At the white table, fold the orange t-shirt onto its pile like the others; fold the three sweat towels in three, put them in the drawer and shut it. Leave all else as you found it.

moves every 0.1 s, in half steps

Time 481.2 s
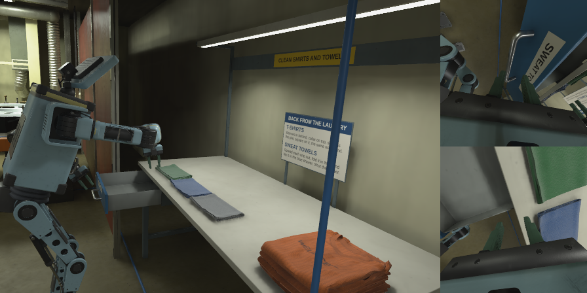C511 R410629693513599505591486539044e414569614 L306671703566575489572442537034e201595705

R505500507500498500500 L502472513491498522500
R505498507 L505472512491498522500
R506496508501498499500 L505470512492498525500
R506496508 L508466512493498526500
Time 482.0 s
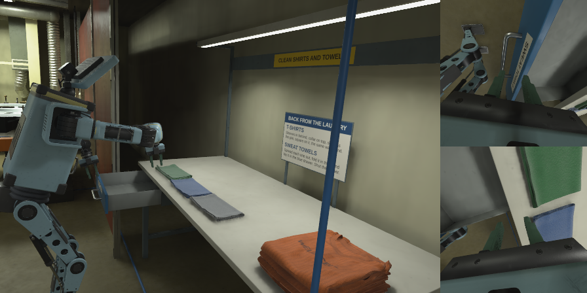C511 R413628696513599506590485541044e413568617 L311655710533593483587478545037e214601721

R506496508501498499500 L528464525499498526500
R508496509501496499500 L540464530503498521500
R508498509 L551464532506498514503
R506498508500498500500 L562464536508498509500
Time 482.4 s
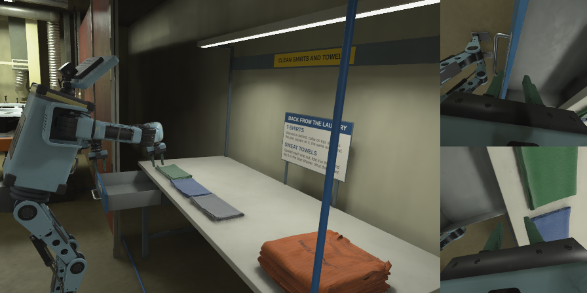C511 R414627698514599507589485543044e412567618 L321647717520597485588489546040e232608730

R506496508 L567464539508498509500
R508496509500498500500 L572466540509498511500e606502546
R509496508 L575466540509498511500e600474559
R506496508501498499500 L572468540509498505500e587462556
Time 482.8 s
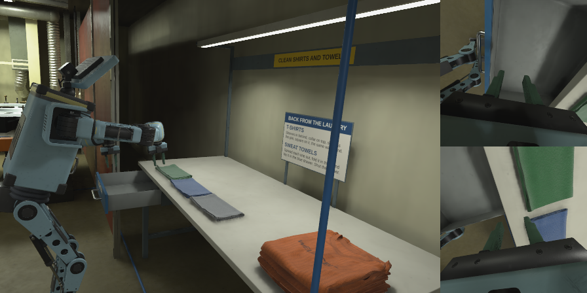C511 R416626700514599507589485544044e412567619 L337639725512599491588493546040e254608740

R506496508501498499500 L570468538509498502503e578462545
R506498508499498499500 L570470536508496499500e572462537
R508496509500498500500 L571468534508496500500e569468524
R506498508500498500500 L570472536510496498500e566474516
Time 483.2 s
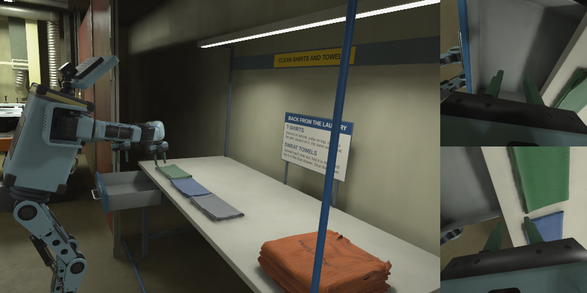C511 R418626702514599507588484545044e411566621 L352633732512599498588491548043e270600748

R507498507500498500500 L570474533508498497500e565470515
R505498507501498499500 L567476533508498497500e561474509
R506496508501498499500 L567476533508496497500
R506496508 L566480532508496499500
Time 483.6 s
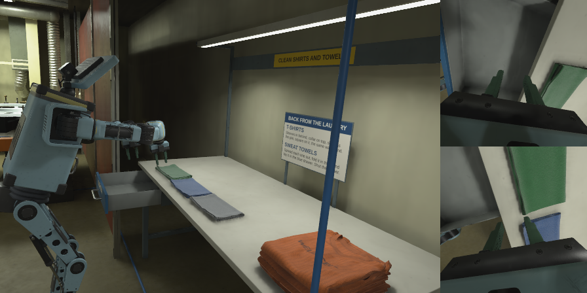C511 R419625703515599508587483546044e410566622 L365628738513599504586487549043e284595749

R506498508500498500500 L563482532508498500500
R505498507500498500500 L561486530
R505496507 L558488531503498497500
R505496507500498500500 L557490529
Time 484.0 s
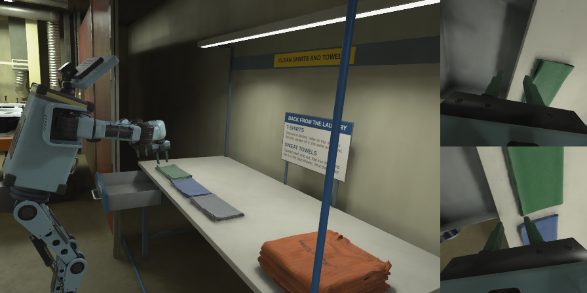C511 R420624705514599508586484548044e409565624 L379625745513599508585485550043e296591748

R505498507 L554490529501500499500
R505498507501498499500 L551492527
R506498505 L550492525
R504498504 L545494524501500499500
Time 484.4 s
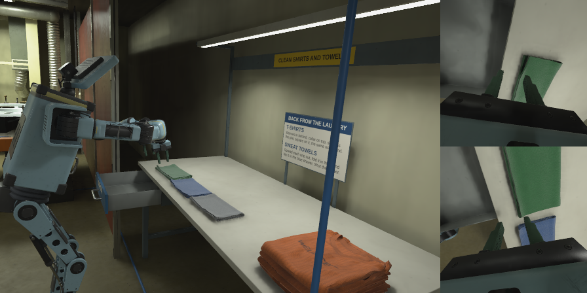C511 R421624706515599508586483548044e408565625 L390623751514599508586484549043e306587745

R504498504500498500500 L540496522503500497500
L523498513
hold
hold
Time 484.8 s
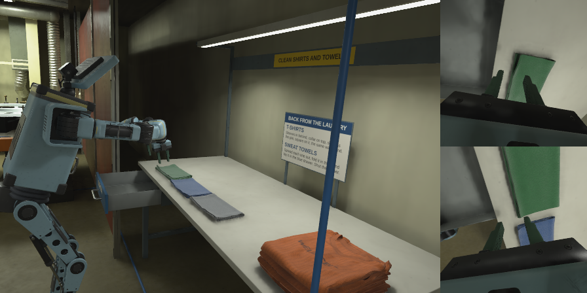C511 R421624707515599509585483549044e408565625 L395623753515599509586483549043e310584744

hold
R500500500
R500502500 L500504500
R499518499499500501500e504514501 L499520499499500501500e498506509
R497540497e511536502 L497542497497500503500e497514521
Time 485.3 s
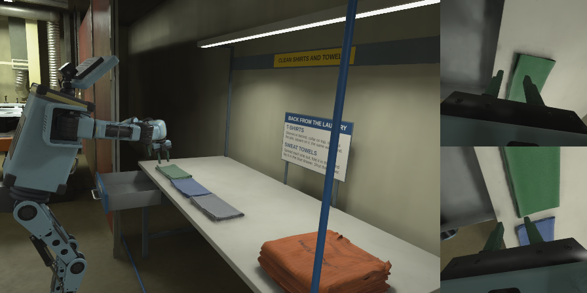C511 R421625706514599508585483549044e408566626 L395624753515599508586483549043e310585744

R499554499499500501500e517550502 L499554499e496524529
R501548501e518548500 L500548500e496528529
R501538501e517544499 L500538500e497528524
R500528500501500499500e517540499 L501526499e499524523
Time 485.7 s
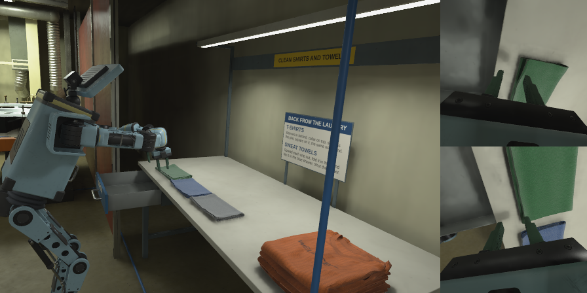C511 R421637706514599508586484549044e412577626 L394636753514599508586484549043e309591750

R501510501e514526499 L501510501500500497500e500514518
R501498501501500499500 L501498501e498500511
R501492501 L501494501501500499500
hold
